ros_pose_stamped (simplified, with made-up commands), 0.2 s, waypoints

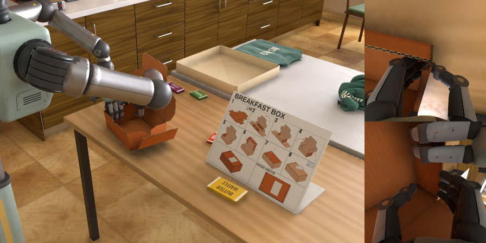R 596 96 78, 21 63 -75, 13 74 66, 42, tips 0 -26 145, 23 35 148, 0 34 147, -23 32 148. L 517 148 38, -2 -18 -98, 11 98 -18, 3, tips 0 13 142, 23 -5 147, 0 -8 146, -23 -11 145. Base. Camera -434 -1274 1011, 60 62 -51, 72 -70 0
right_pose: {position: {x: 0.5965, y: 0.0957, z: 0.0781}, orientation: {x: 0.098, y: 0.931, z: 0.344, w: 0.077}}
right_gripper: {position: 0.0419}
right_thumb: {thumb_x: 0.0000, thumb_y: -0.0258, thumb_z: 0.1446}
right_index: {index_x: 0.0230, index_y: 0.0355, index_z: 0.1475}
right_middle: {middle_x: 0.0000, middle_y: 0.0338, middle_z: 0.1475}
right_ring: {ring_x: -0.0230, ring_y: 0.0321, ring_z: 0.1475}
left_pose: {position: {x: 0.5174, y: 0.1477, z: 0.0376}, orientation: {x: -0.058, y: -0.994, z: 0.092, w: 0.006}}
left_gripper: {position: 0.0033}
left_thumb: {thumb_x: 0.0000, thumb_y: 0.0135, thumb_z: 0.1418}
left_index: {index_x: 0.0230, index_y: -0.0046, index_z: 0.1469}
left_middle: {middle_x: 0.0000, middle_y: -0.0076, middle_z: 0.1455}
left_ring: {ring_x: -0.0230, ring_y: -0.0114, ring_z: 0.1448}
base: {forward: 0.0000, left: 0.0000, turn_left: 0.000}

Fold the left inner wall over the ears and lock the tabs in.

right_pose: {position: {x: 0.5951, y: 0.0914, z: 0.0541}, orientation: {x: 0.100, y: 0.941, z: 0.315, w: 0.073}}
right_gripper: {position: 0.0254}
right_thumb: {thumb_x: 0.0000, thumb_y: -0.0264, thumb_z: 0.1448}
right_index: {index_x: 0.0230, index_y: 0.0125, index_z: 0.1445}
right_middle: {middle_x: 0.0000, middle_y: 0.0148, middle_z: 0.1454}
right_ring: {ring_x: -0.0230, ring_y: 0.0171, ring_z: 0.1455}
left_pose: {position: {x: 0.5170, y: 0.1472, z: 0.0326}, orientation: {x: -0.059, y: -0.994, z: 0.093, w: 0.008}}
left_gripper: {position: 0.0000}
left_thumb: {thumb_x: 0.0000, thumb_y: 0.0005, thumb_z: 0.1369}
left_index: {index_x: 0.0230, index_y: 0.0101, index_z: 0.1393}
left_middle: {middle_x: 0.0000, middle_y: 0.0064, middle_z: 0.1385}
left_ring: {ring_x: -0.0230, ring_y: -0.0067, ring_z: 0.1428}
base: {forward: 0.0001, left: -0.0003, turn_left: 0.000}
